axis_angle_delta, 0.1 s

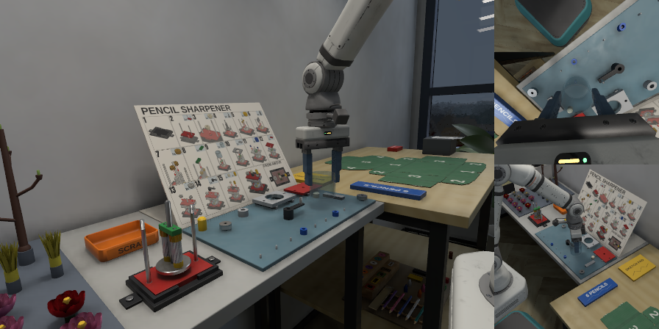R 426 -173 80, 0 -1 -100, 65 76 0, 58. Camera 184 458 245, 57 -80 -19, -82 -58 -5

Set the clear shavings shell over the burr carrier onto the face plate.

position: 0.8 4.3 2.5; rotation: 0.00 0.00 -1.00 1.0; gripper: 5.6
